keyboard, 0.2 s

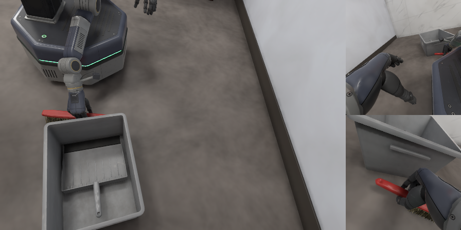R -224 859 498, 28 96 0, 0 0 -100, 11, tips 15 27 125, 15 61 126, 6 44 74, -10 40 66, -22 39 59. L -46 602 1003, -20 86 -47, -51 32 80, 96, tips 15 12 123, 21 -106 124, 4 -106 125, -13 -107 122, -28 -104 102. Camera 921, 16 83 53, 98 -19 0

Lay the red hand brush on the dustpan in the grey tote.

R> x11 thumb 1 7 -3 index 1 -7 -3 ring 0 0 -1
